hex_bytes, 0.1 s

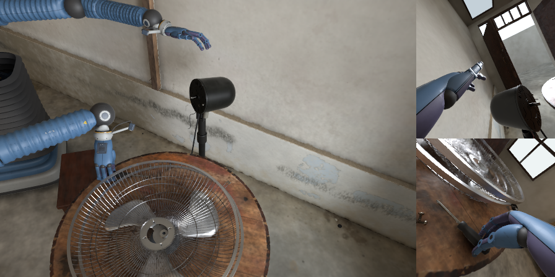R -324 921 668, -1 100 1, 4 1 -100, 22, tips 15 24 145, 23 61 142, 6 60 143, -10 60 137. L -56 676 1114, 43 72 -54, -79 59 17, 0, tips 62 -120 84, 33 -128 136, -18 -139 134, -20 -125 135. Camera 1616, 3 73 68, 100 -5 0

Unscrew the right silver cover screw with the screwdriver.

800801800800800800F0A800800800800800800800800800800800800801800800800800800FF4800800800800800800800800800800800800
